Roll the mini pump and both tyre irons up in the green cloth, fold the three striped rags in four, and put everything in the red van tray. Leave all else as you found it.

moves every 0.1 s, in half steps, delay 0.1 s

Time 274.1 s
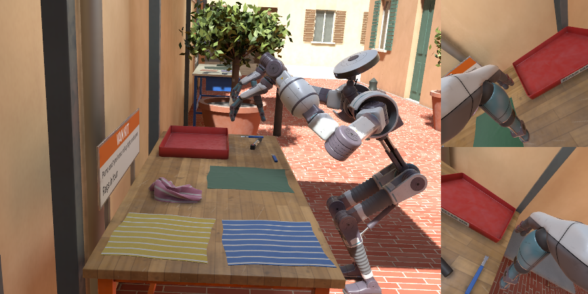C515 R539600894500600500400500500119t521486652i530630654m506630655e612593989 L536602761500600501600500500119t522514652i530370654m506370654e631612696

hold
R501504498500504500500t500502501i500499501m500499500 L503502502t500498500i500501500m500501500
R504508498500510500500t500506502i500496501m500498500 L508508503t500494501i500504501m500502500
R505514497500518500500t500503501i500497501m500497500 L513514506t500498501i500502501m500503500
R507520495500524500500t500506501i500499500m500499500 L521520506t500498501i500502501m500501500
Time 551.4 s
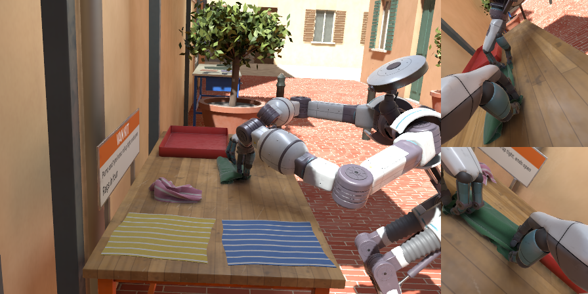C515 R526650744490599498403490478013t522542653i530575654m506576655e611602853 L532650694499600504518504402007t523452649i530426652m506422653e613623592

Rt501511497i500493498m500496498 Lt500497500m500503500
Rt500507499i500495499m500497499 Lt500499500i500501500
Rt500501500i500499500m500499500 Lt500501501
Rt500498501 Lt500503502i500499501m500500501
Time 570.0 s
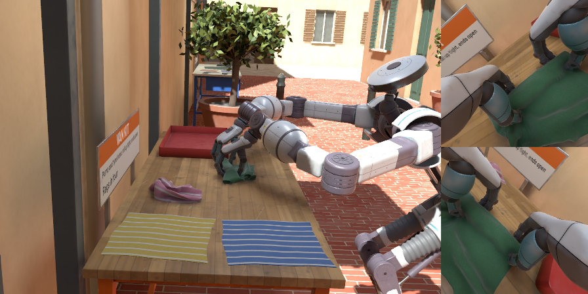C515 R511650740500600500407500463027t522536652i530586654m506583653e603601843 L517651700500600500600500495043t522473653i530407655m506412654e604615601

Rt500510498
R500502500500498500500m500499500
hold
Rm500499500
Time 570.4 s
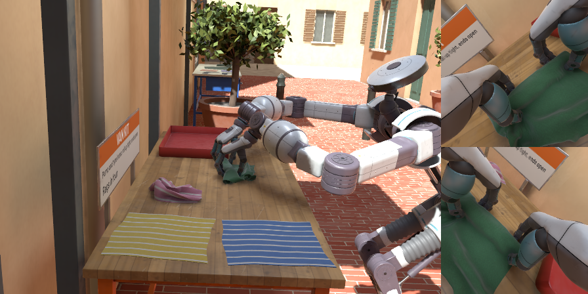C515 R511650740500600500407500462027t522536652i530586654m506582654e603601843 L517651700500600500600500496043t522473653i530408655m506413654e604615601

hold
L499500502
R500498500i500490498 L499498502
R500494500 L500492500m500503500
R498488499m500499499 L500486500
R498482499 L500480500
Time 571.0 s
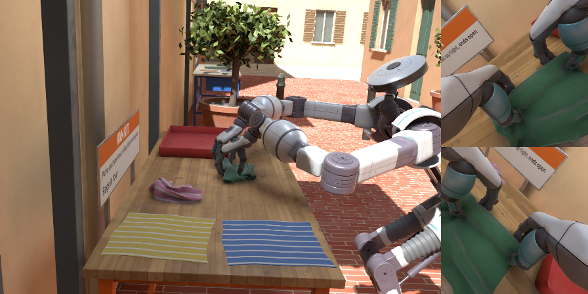C515 R511648740500600500407500462025t522537652i530585654m506581653e603600843 L517649700500600500600500496043t522473653i530408655m506413654e604615601

R500478500t500510498m500499500 L500478500t500487498i500511498m500503499
R502476501500502500500 L500474500500502500500
R504472501500504500500t500508498i499493499m500499500 L500472500500504500500
R506468499500504500500m500498500 L500464500500506500500
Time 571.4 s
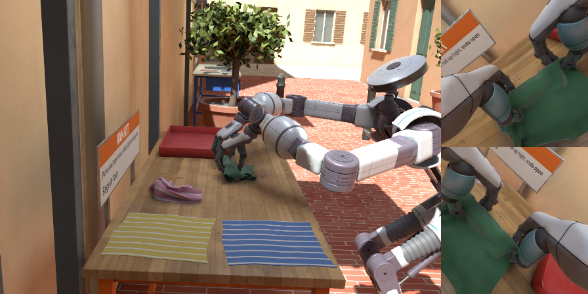C515 R511643740500600500407500464011t522546651i530576653m506580653e603598843 L517644700500600500600500494042t522473653i530409654m506412654e604613601

R507464501502504501500t500503499i500497500m500497500e502476501 L501460498500506500500i500510499
R509460502502506501500 L501458498500506500500
R510458500500506500500t500502500i500498500m500498500 L498458499500506500500t501487498
R507460501500506500500t500502500i500498500m500498500 L498458499500506500500t501486497i500509498m500505499e497476500
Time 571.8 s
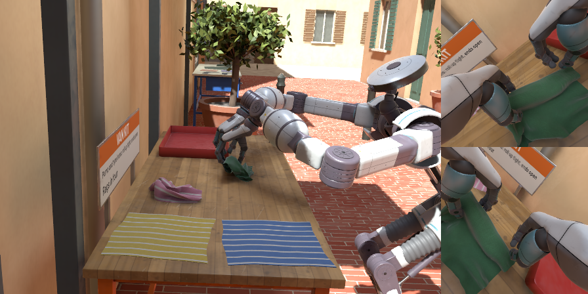C515 R513635740500600501406500467006t523549650i530573653m506577653e603594843 L517635700500600500599500490041t522473653i530411655m506412654e603609601

R506460499500506500500t499492503i500503502m500500501 L500460500501506498500e498476499
R506474499t499490503i500504502 L500472500
Rt499497501i500501500 L500488500500502500500
Rt500498501i500499500 Lt500487498
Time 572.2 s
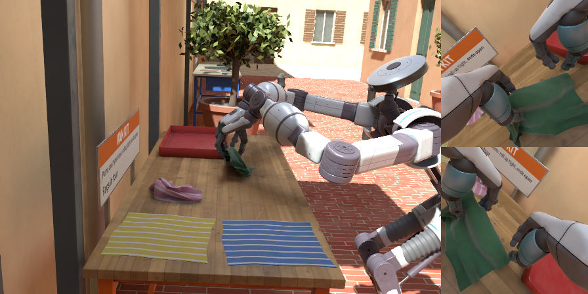C515 R514629740499600501405500470014t522542652i530575654m506577654e603591843 L517629700500600500599500487037t522471653i530417653m505410655e603606601

R497500500i500501500
Rt500503500i500498500m500499500 Li500503500m501508498
Rt501509497i500494498m500497499 L500500500t500490498i500505499m501506498
Rt501511497i500492498m500496499 Li500506499m500504499
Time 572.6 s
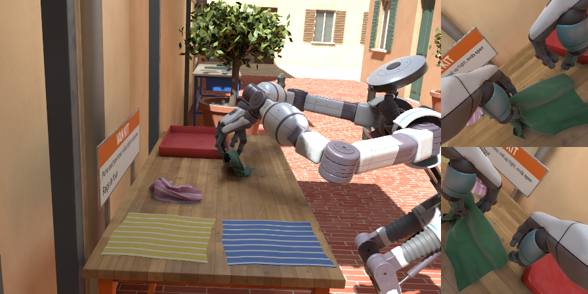C515 R514629740500600501405500470008t522546652i530572654m506576654e603591842 L517629700500600500599500487021t522460651i530420653m506417653e603606601

Rt499496501i500502501m500498500 Lt500496500m500503500
Rt499496501i500504501m500501500 Lt499508503i500495502m500497502
Rt499492502i500505502m500501501 Lt499510502m500497501
Rm500500501 Lm500498501
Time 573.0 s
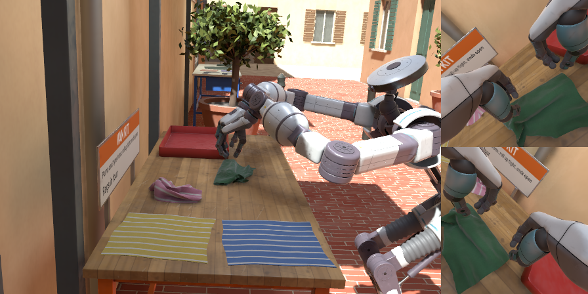C515 R514629740500600501405500470009t521545652i530574654m506575654e603591842 L517629700500600500599500487026t522464653i530418654m506417654e603606601

Rt500496501i500502501m500501501 Lt500503500i500499500m500501500
R500500500499496502500t500496501i500502500m500502500 L501500498500502500500t500504500i500497500m500497500
R502500501498492503500t500499501i500500499m500500499 L502500497500506500500t500501500i500499500m500499500
R502500504495484506500t500497500i500503500m500503500 L504500495500508500500t500503500i500497500m500497500
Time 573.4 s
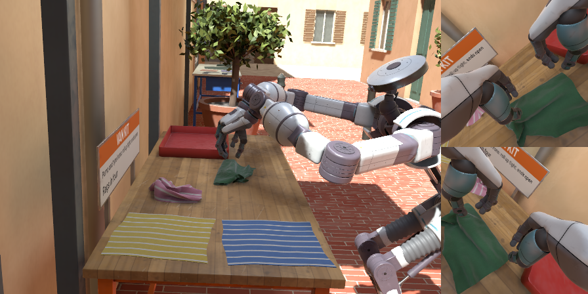C515 R514629740498600500406498467015t521540654i530576655m506576654e604592843 L517629699500600500599500485033t521468653i530415654m506415654e603606601

R502500504493478509500t501500500i500501500m500501500 L505500494500512500500t500501500i500499500m500499500
R502502507490474510500t500497499i500503500m500503500 L508500493502516501500t500502500i500498500m500498500
R503502505489472511500t500498500m500501500 L506502492502516501500m500499500
R502504504489474511500t500497500i500503500m500503500 L506502489500514500500t500502500i500498500m500499500
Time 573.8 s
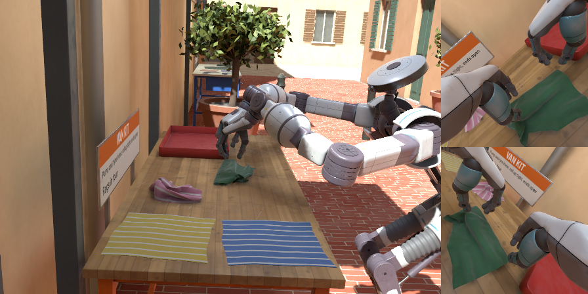C515 R514629741491599493414489450020t521538653i530578654m506578654e608597850 L519630698499600500597501474036t521470653i530414654m506413654e606607598

R502504504490474510500 L507500491500514500500i500499500
R503504505490472510500t500496500i500503500m500504500e520520523 L506500492502516501500t500502500i500499500m500499500
R503506505490472510500t500498500m500502500 L506502492500516500500m500499500
R502506504490474510500t500497500i500503500m500503500 L507502491500516500500i500499500m500498500
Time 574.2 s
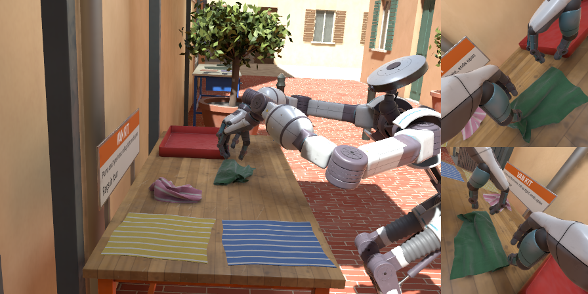C515 R515629741486598483427478435027t521534653i530581654m506582654e612602854 L520630696499600500593501463039t521472653i530412655m506412654e608608595

R502506504490474510500t500499500m500501500 L506502492501516498500m500499500
R502506504490472510500t500496500i500503500m500503500 L505502491501514498500t500501500i500499500m500499500
R502506504491472511500t500498500m500502500 L505500491502514501500
R503508505490474510500t500497500i500503500m500503500 L506500492502516501500t500502501i500499500m500499500
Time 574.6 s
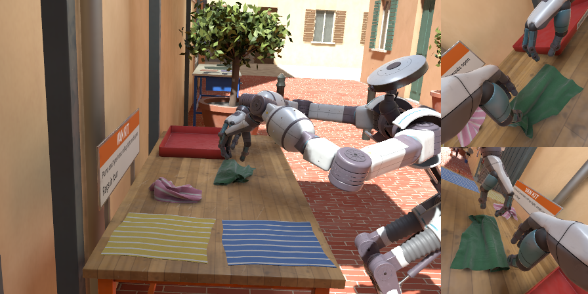C515 R515631741482595473445468423033t521531653i530585654m506585654e615609857 L521630694499600501588502453041t521472653i530411655m506411654e610609592

R503506505488474509500t500499500i500501500 L507502491500516500500
R502508504487474507500t500496500i500503500m500503500e506538499 L506502492500514500500i500499500m500499500
R503510502485474506500t501498500i500502500m500502500e502540494 L506502492500514500500t501500500
R505512504485474503500t501496500i500503500m500503500 L506502492500516500500t501501500i500499500m500499500
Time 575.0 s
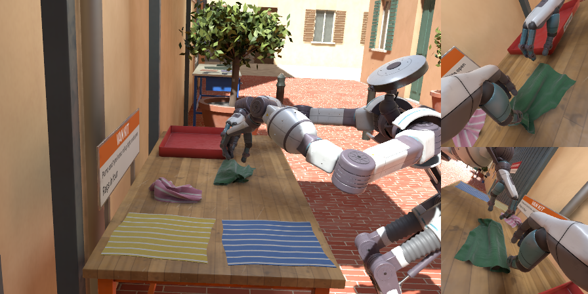C515 R516632742483590461463457418039t521529653i530588655m506588654e616617857 L523630692498600501582502443044t521474654i530410655m506410654e612610590

R509514505485474503500t500499500i500501500m500501500 L506502492500516500500t501500500i500501500m500501500
R509516505485474503500t500497500i500503500m500503500 L507502491501514498500t500501500i500499500m500499500e509498489
R508516503485474503500t500499500i500501500m500501500 L507500491501514498500t500499500i499500500m499500500
R506518502485472503500t500496500i500503500m500503500 L506500492502516501500t500501500i500498500m500498500
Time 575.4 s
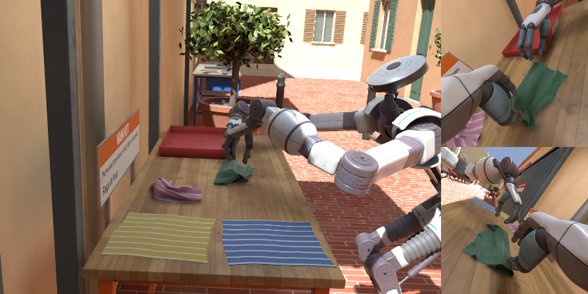C515 R518635742489585448481447418044t521526653i530590655m506591654e616628853 L524631690498600502575502434044t521474654i530410655m506410654e614610588

R503518502485474503500t500494500i500505500m500505500 L506502492502516501500t500500499i501500500m501500500
R502522501488478503500e490528474 L505502491500516500500t500502500i500498500m500498500
R500522500493486502500 L506500492500514500500t500501500i499500500m499500500
R500522500497492500500 L507500491500514500500t500502500i500498500m500498500
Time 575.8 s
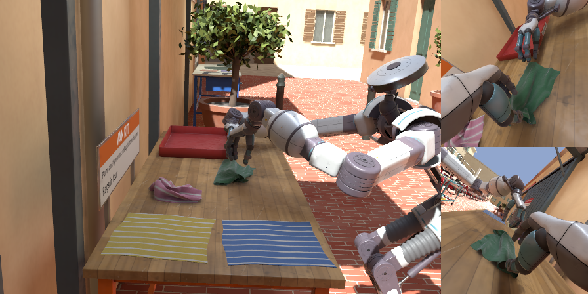C515 R519639742496579439495439421054t521521653i530595655m506595654e614635848 L526631689498600502566503425047t521476653i530408655m505408654e615611587

R500526500 L507502491500516500500
R500524500 L506502492500514500500
R500520500 L504502495501510498500
R500510500
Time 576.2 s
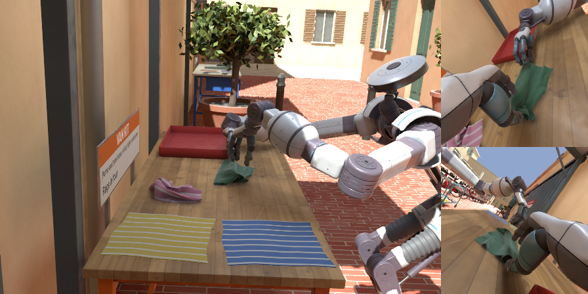C515 R519644742497579438496438421054t521521653i530595655m506595654e614638847 L527631687498600503558504419049t521477653i530407655m506407655e616612586

L500500500500502500500
hold
hold
R500500497
R501500493
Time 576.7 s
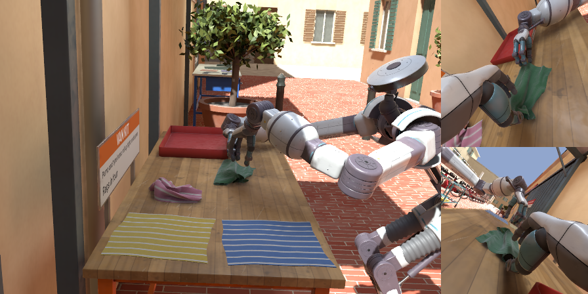C515 R519644742497579439496438421054t521521653i530595655m506595654e614638847 L527631687498600503558504418049t521477653i530407655m506407655e616612586

R500500487
R500500484
R500500484
R498500486
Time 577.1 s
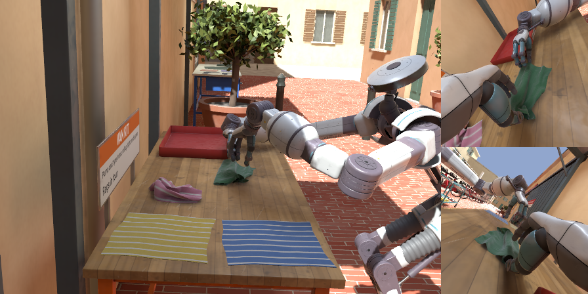C515 R519644739497579439496439421054t521521653i530595655m506595654e613639845 L527631687498600503558504418049t521477653i530407655m506407655e616612586

R498500486
R500500484e497496498
R500500487
R501500493
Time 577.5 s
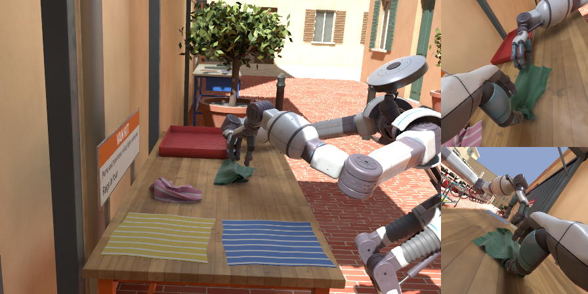C515 R519644736497579439496439421054t521520653i530595655m506595654e612638844 L527631687498600503558504418049t521477653i530407655m506407655e616612586

hold
hold
R498500499
hold
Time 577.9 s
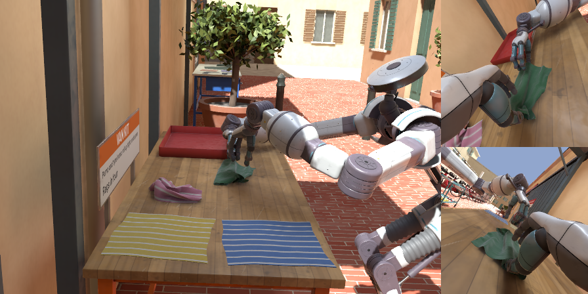C515 R519644735497579439496439421055t521520653i530595655m506595654e612638844 L527631687498600503558504418049t521477653i530407655m506407655e616612586

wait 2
R501500498
R501500493
R500500490
R500500487
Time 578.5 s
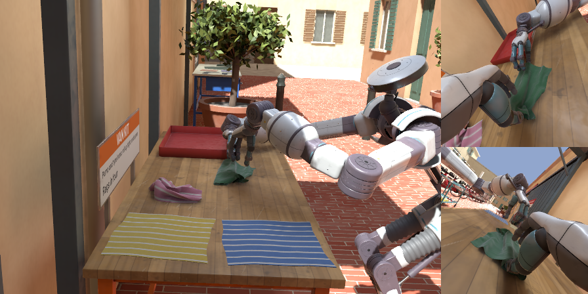C515 R519644734497579439496439421055t521520653i530595655m506595654e612638843 L527631687498600503558504418049t521477653i530407655m506407655e616612586

R498500486
R498500486
R498500486
R500500487
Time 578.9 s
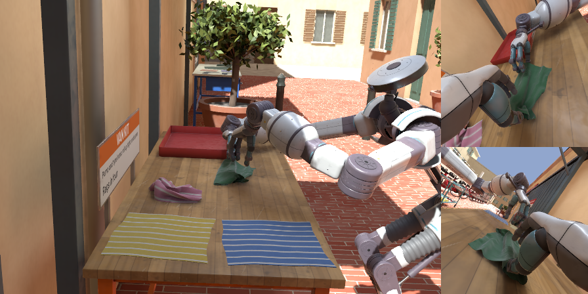C515 R518644732497579439496439421055t521520653i530595655m506595654e610639842 L527631687498600503558504418049t521477653i530407655m506407655e616612586

R500500490
R501500493
hold
hold
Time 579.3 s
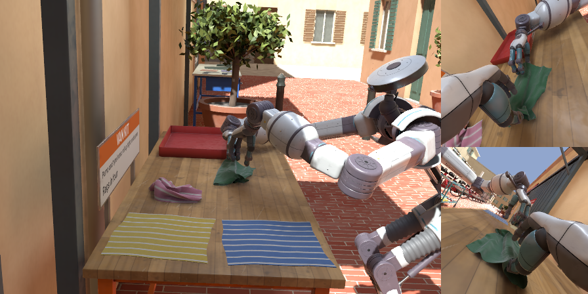C515 R518644730497579439496439421055t521520653i530595655m506595654e610639841 L527631687498600503558504418049t521477653i530407655m506407655e616612586

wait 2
R499500507
R499500517
R501500528e509494515
R501500534e511492519
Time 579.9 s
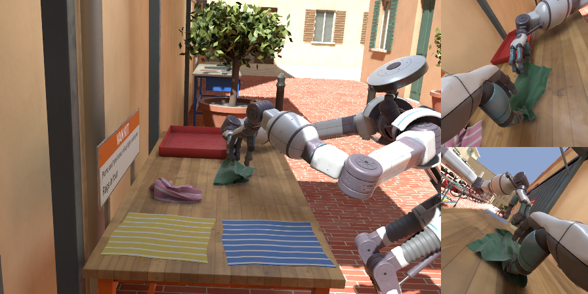C515 R518644732497579439496439421055t521520653i530595655m506595654e611639843 L527631687498600503558504418049t521477653i530407655m506407655e616612586

R500500533
R501500528
R501500524
R501500518
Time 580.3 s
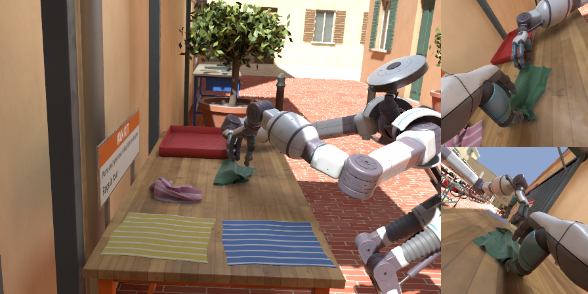C515 R519644739497579439496438421055t521520653i530595655m506595654e613638846 L527631687498600503558504418049t521477653i530407655m506407655e616612586

R501498511503500500500
R503494505507502501500
R507482498516504500500
R511470496524504499500
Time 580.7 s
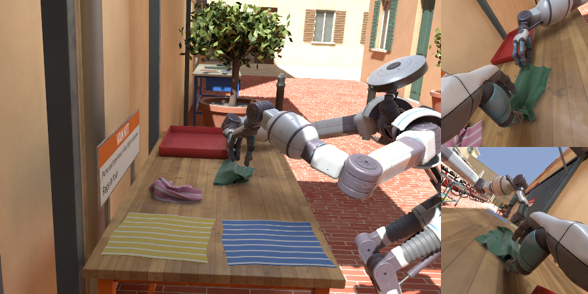C515 R519644741496581442495442419055t521520653i530595655m506595654e613635848 L527631687498600503558504418049t521477653i530407655m506407655e616612586

R515468494530504498500e489434514
R518474494530504498500e489434511
R521482489528506497500e491442508
R527488485528506497500e489446504
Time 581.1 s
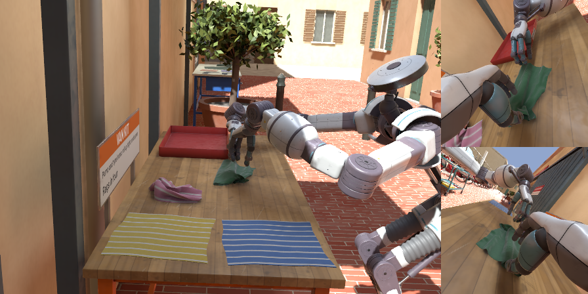C515 R523638740496592460492460409055t521520653i530595655m506595654e611621850 L527631687498600503558504418049t521477653i530407655m506407655e616612586

R530490481529506495500
R534492476529506495500
R539494470528504497500
R542496469527504498500
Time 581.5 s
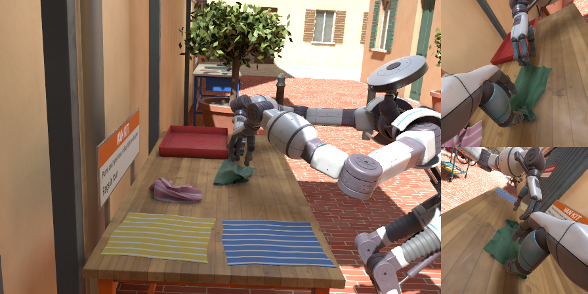C515 R530637737498598481486481403055t521520653i530595655m506595654e608611849 L527631687498600503558504418049t521477653i530407655m506407655e616612586

R535496474522504497500
R526496480517504498500
R513498490
R505502497
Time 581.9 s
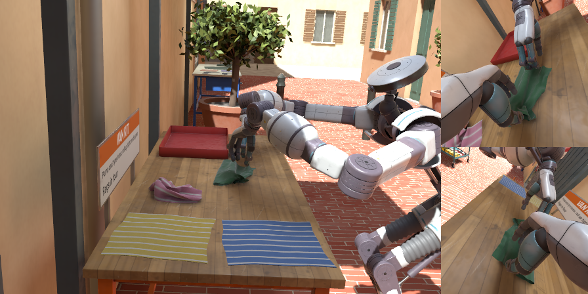C515 R537636732499600497483497402055t521520653i530595655m506595654e606605846 L527631687498600503558504418049t521477653i530407655m506407655e616612586

hold
hold
R499500502500506500500e503492505 L501502498500502500500
R500500500500512500500e509490512 L501502498500506500500
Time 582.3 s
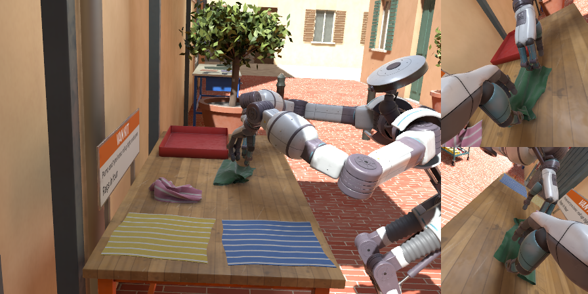C515 R537636732499600497482497402055t521520653i530595655m506595654e606605847 L527631687498600503558504418049t521477653i530407655m506407655e616612586

R500502500500520500500 L503504500500508500500
R500506500500526500500t500501500 L503504500500510500500
R499506502499530502500 L502506497500512500500
R499504502499530502500m500499500 L502504497500512500500
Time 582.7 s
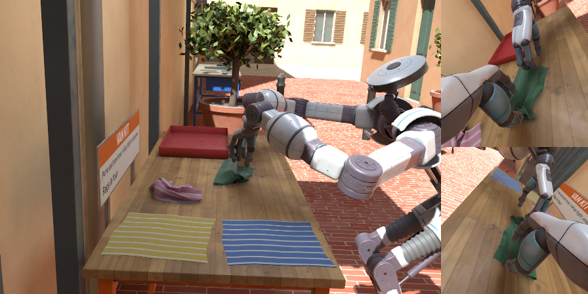C515 R537637732499600497466497406054t521521653i530595655m506595654e608603850 L528632687498600503552504415049t521477653i530407655m506407655e616613586

R500504503500530500500 L501504498500512500500
R500504500500530500500e509484512 L501506498500512500500
R500504500499528502500 L501508498498510499500
R500504500499528502500 L504506498500510497500
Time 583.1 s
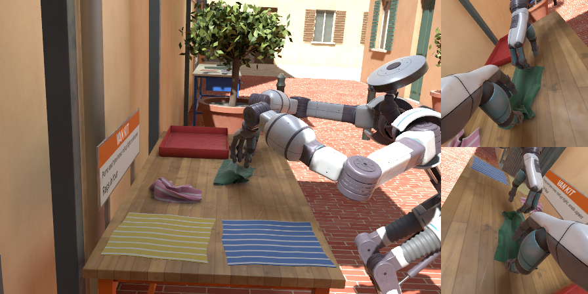C515 R536638732498600497445496416054t521521653i530595655m506595654e610601852 L528633686498600503544504410049t521477653i530407655m506407655e616615587

R499506502500528500500t500501500i500499500 L503504500500512500500
R499504502500530500500 L501506498500512500500e499498502
R500504500500530503500 L501506498500512500500
R502504501502528501500 L502504497500512500500
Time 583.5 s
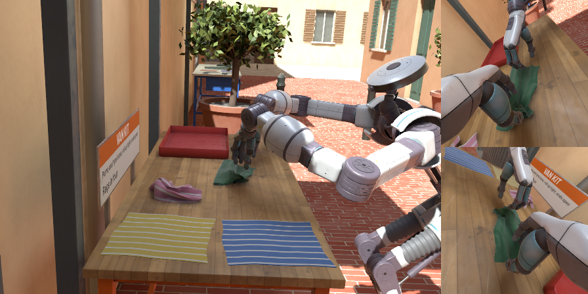C515 R536639733497600497428496431053t521522653i530595655m506595654e610600853 L528634686499600503536503407049t521477653i530407655m506407655e615615588

R500506503500528500500i500499500m500499500 L504506498500512500500
R500506500500530500500e495492493 L501506498500510500500
R500506500500530500500 L501506498500510500500
R500504500502528501500t500501500 L501504498500512500500
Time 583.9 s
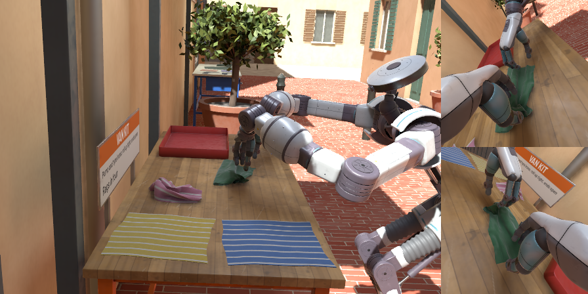C515 R536640733496600498414496448052t521522653i530594655m506594654e610598851 L529636686499600503528504404049t521477653i530407655m506407655e615616588

R500506500502528501500t500503500i500498500m500499500 L503506500500512500500
R498506499500530500500t500501500i500499500 L503506500498512499500
R497506500500530500500e488494486 L502506497498512499500
R499506502502528501500 L502504497500512500500
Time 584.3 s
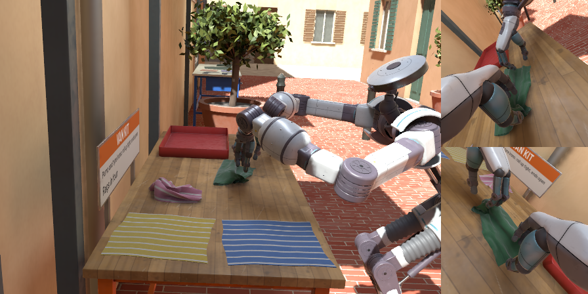C515 R536641733496600498405496469049t521523653i530592655m506593654e607598849 L530637685499600503519503402049t521477653i530407655m506407655e614617590

R500504500502528501500 L501504498501510498500
R501504498500530500500 L501506498501510498500
R500504500500530500500 L501506498500512500500
R499506502502528501500t500501500 L503506500500512500500
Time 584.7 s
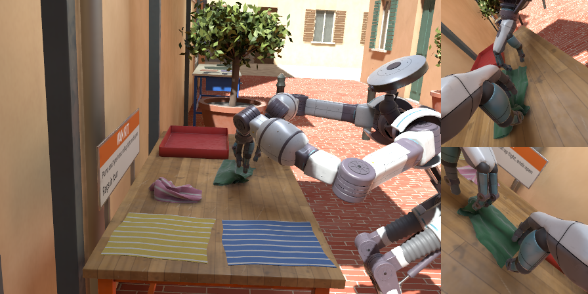C515 R536642733495600499401495491049t521523653i530592655m506593654e604598844 L530638685500600504510504401049t521477653i530407655m506407655e613618591

R499504502502522501500e488492483 L503504500500508500500
R500504500500516500500 L501504498498506499500
hold
hold
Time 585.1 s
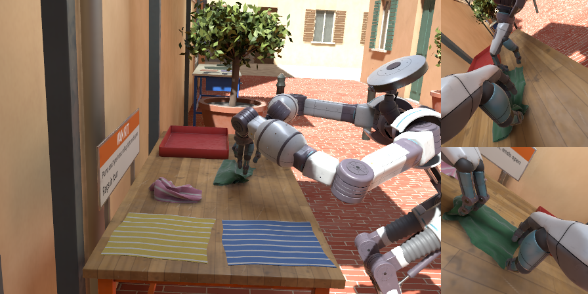C515 R536643733495600500400495506049t522524653i530592655m506593654e602598842 L530639684500600503504503400049t521477653i530407655m506407655e612618592

hold
hold
R498510496 L502512497t500499500i500501500
R497520495 L505526494t500495500i500503500m500502500
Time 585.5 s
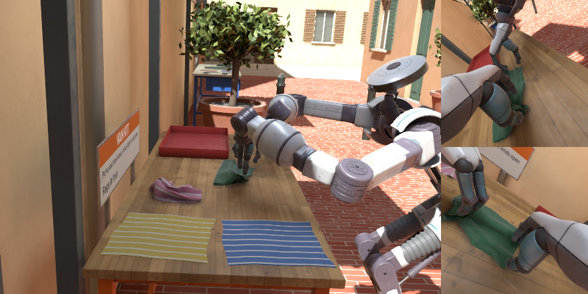C515 R536644733495600500400495506049t522524653i530592655m506593654e602598841 L531639684500600503504503400049t521477653i530407655m506407655e612618592

R497526495 L505536494t500498500i500501500
R500526497 L504538495t500496500i500504500m500505500e513512490
R501522498 L504536498t500497500i500505500m500505500e508508493
R500516500 L503528500t500499500i500501500m500501500
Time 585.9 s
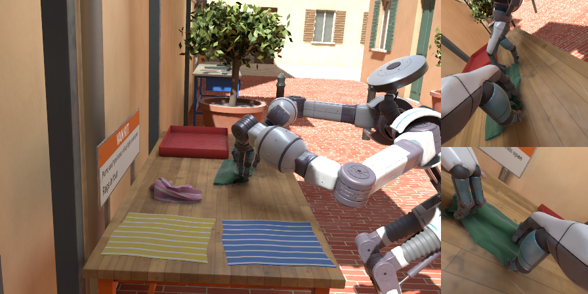C515 R535649732495600500400495506048t522524653i530592655m506593654e602601841 L532647683500600503504503400040t522472653i530412655m506412654e614621590

R500510500 L500520500t500493499i500504499m500502499
R500506500 L498510499t500499500i500501500m500502500
L500504500t500498500i500503500m500502500
Lt500502500i500499500m500500501
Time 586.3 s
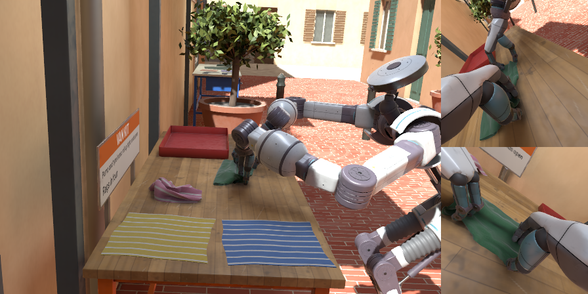C515 R535650732495600500400495506048t521524653i530592655m506593654e602601841 L532650683500600503504503400035t522469653i530415654m506414654e615623590

Lt500501500i500499500
Li500499500
Rt500501500i500498500m500499500 Li500501500m500502499
R499506502t500503500 Lt500499500i500501500
R496506502t501511498i500493499m500497499 Lt500495499i500503499m500503499
Rt501519497i500489498m500494499 Lt500498500i500502500m500502500
R494506501t502520496i500488498m500493499 L498502499i500501500m499500500
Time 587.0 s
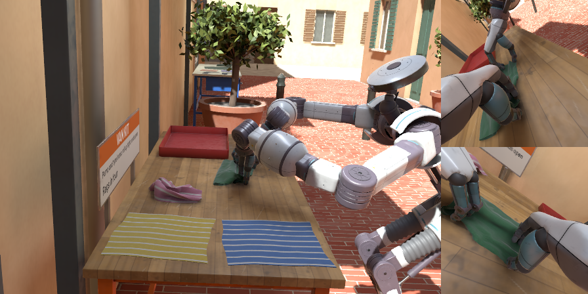C515 R535650732495600500400495506033t522534652i530585654m506589654e602602841 L532650683500600503504503400031t522467652i530416654m506416654e615623590

Rt501515497i500490498m500493499 Lt501494499i500504500m500502500
R497502500t501510498i500492499m500494499 L500502500t500500501i500501501
R497500500t500506499i500494499m500494499 Lt500498501i500503501m500504501
R496500499t500505499i500495499m500494499 Lt500498500i500502500m500501500
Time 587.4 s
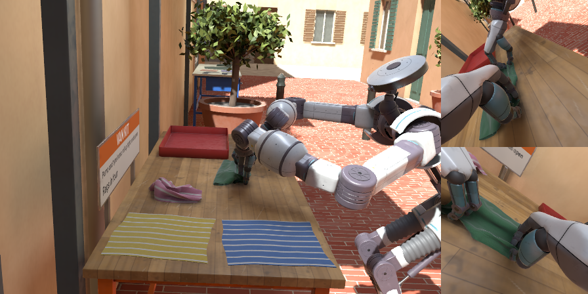C515 R534651733495600500400495506007t523550649i530573652m506581652e602602841 L532650683500600503504503400026t522465653i530418655m506418654e615623590

R496502499t500505499i500495499m500495500 Lt501488497i500509498m500504499
R494502501t500503500 Lt502480494i500513496m500507497
Rt500501500i500498500m500498500 L500502500
Rt499498502i500500501m500499501 Lt500492498m500504499
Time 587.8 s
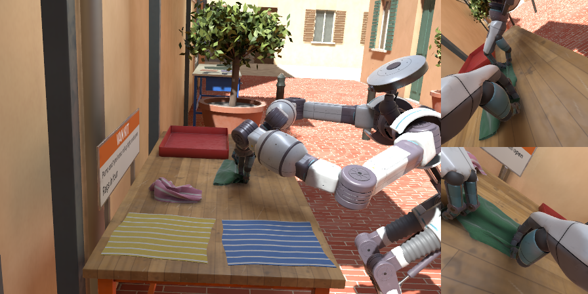C515 R533651733495600500400495506001t523552649i530571652m506576652e601602840 L532651683500600503504503400001t523449649i530430652m506425652e615623590

Rt499495502i500501501m500500501 Lt500499500i500502500
Rt499494502i500502501 Lt499501501i500501500m500500501
Rt499494502i500502501m500500501 Lt499503502i500499501
Rt499494502i500502501 Lt499505502m500500501
Rt499494502i500502501m500500501 Lt499505502i500498501m500500501
